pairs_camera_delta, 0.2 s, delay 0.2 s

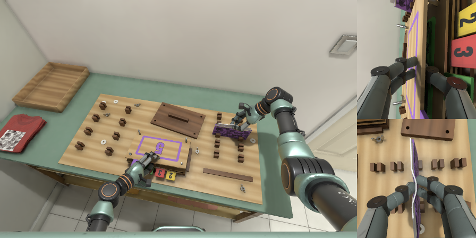R 268 31 839, -46 46 76, 19 -78 59, 0, tips 0 -9 145, 12 7 146, -12 7 146. L -101 171 765, 56 -37 74, -8 86 50, 0, tips 0 11 146, 12 -5 145, -12 -7 146. Base. Head 0 54. Camera 1641, 0 -58 -81

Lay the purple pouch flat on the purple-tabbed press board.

R: position x=-1 y=-17 z=-30 thumb thumb_x=+0 thumb_y=+7 thumb_z=-3 index index_x=+0 index_y=-5 index_z=-2 middle middle_x=+0 middle_y=-7 middle_z=-3 | L: position x=+0 y=+2 z=-1 rotation rx=-0.2 ry=+0.3 rz=+0.1 grip=+3 thumb thumb_x=+0 thumb_y=+2 thumb_z=+0 index index_x=+0 index_y=-2 index_z=+0 middle middle_x=+0 middle_y=-2 middle_z=+0 | base forward=+0 left=+0 turn_left=+0.0
